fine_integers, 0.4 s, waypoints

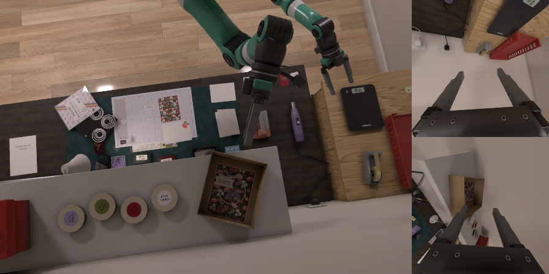R 533 -313 835, 63 -67 -40, 27 -29 92, 60. L 535 200 410, 84 0 -54, 0 100 0, 80. Base. Camera 584 -457 1533, -15 8 -98, 55 84 -1
53269,-31333,83479,18730,7400,4903,6022,53472,19967,40982,-4,21422,10,8000,0,0,0

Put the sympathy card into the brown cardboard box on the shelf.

51821,-30007,84272,17850,7004,5097,6022,53462,19964,40984,1,21416,1,8000,-11,4,-1
